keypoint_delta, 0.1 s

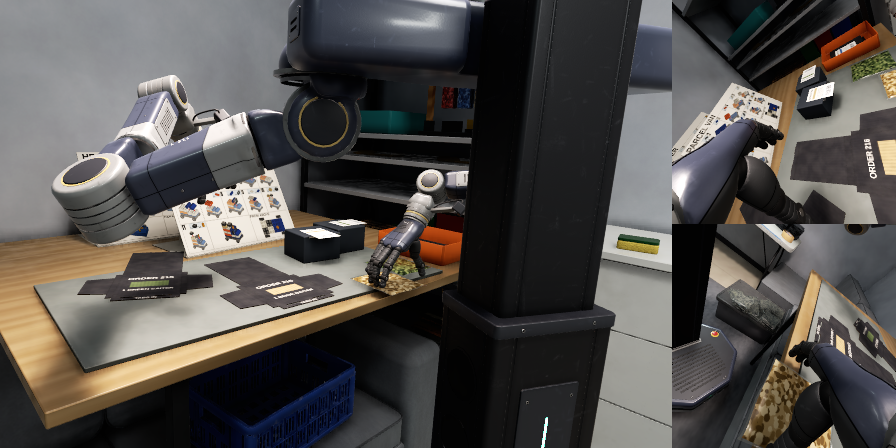R 166 332 1015, 3 100 -3, -76 0 -65, 96, tips 15 -24 116, 21 118 117, 4 118 118, -13 119 114, -28 115 94. L -252 140 990, 5 99 16, -31 17 -94, 96, tips 15 12 123, 21 -106 124, 4 -106 125, -13 -107 122, -28 -104 102. Base. Camera 363, 1 20 98, 100 -4 0

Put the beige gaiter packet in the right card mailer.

R500505501501500499500501500t500499500i500500500m500500500r500500499l500500500 L500500500 B500500500
